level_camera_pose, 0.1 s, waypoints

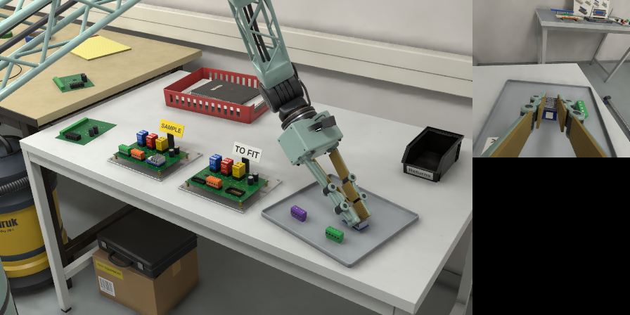R 253 711 1030, 47 64 -61, -79 0 -61, 27. Camera 753, -1 48 88, 100 3 0
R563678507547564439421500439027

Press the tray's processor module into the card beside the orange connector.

R563675508547565440421500439000
